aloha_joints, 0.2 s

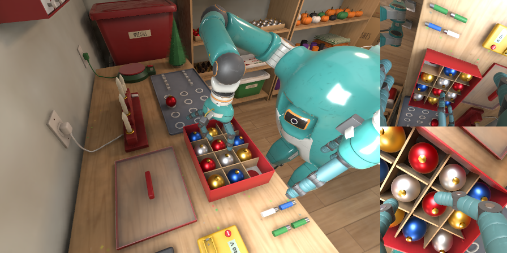R joints 140 42 -91 95 109 -84 133, 483 4 113, 11 -6 -99, 59 -80 12, 102, tips 0 -69 146, 12 -3 137, -12 103 128. L joints 39 132 12 118 -36 77 57, 370 252 221, 9 -25 -97, 95 33 1, 126, tips 0 75 145, 12 -74 147, -12 -74 147. Torso joints 383. Base. Camera 654 364 534, -20 -70 -69, -95 30 -4
[0.678, 2.303, 0.212, 2.052, -0.626, 1.353, 1.000, 1.00, 0.000, 0.075, 0.145, 0.012, -0.074, 0.147, -0.012, -0.074, 0.147, 2.447, 0.734, -1.597, 1.662, 1.909, -1.464, 2.322, 0.81, 0.000, -0.069, 0.146, 0.012, -0.003, 0.137, -0.012, 0.103, 0.128, 0.383, 0.000, 0.000, 0.000]

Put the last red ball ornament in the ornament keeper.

[0.680, 2.304, 0.212, 2.051, -0.625, 1.355, 1.001, 1.00, 0.000, 0.075, 0.145, 0.012, -0.074, 0.147, -0.012, -0.074, 0.147, 2.431, 0.868, -1.613, 1.741, 1.877, -1.480, 2.239, 0.81, 0.000, -0.069, 0.146, 0.012, -0.004, 0.137, -0.012, 0.104, 0.128, 0.383, 0.000, 0.000, 0.000]
